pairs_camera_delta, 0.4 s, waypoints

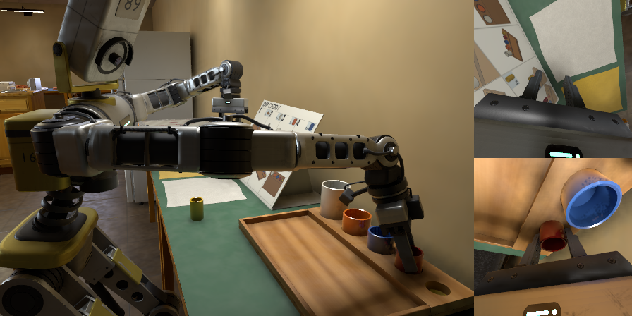R 325 186 639, 34 94 8, 46 -24 86, 45. L -24 -76 1130, -3 99 17, -95 -8 31, 41. Base. Camera 399, 0 -96 -27

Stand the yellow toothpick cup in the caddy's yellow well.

R: position x=+0 y=+1 z=+1 grip=+14 | L: position x=+0 y=+0 z=+0 | base forward=+0 left=+0 turn_left=+0.0
